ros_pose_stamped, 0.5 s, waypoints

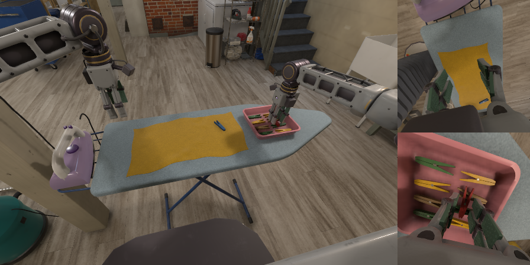R 628 -512 921, -1 0 -100, -1 -100 0, 32. L 608 137 1109, 1 0 -100, 100 5 1, 69. Camera 107 -20 1445, 69 -15 -71, -22 -98 0
right_pose: {position: {x: 0.6279, y: -0.5119, z: 0.9214}, orientation: {x: 1.000, y: -0.003, z: -0.007, w: 0.000}}
right_gripper: {position: 0.0318}
left_pose: {position: {x: 0.6077, y: 0.1371, z: 1.1088}, orientation: {x: 0.690, y: 0.723, z: 0.002, w: 0.004}}
left_gripper: {position: 0.0688}

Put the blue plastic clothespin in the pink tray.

right_pose: {position: {x: 0.6368, y: -0.4486, z: 0.9624}, orientation: {x: 0.999, y: 0.038, z: -0.006, w: -0.001}}
right_gripper: {position: 0.0384}
left_pose: {position: {x: 0.6074, y: 0.1374, z: 1.1090}, orientation: {x: 0.691, y: 0.723, z: 0.003, w: 0.005}}
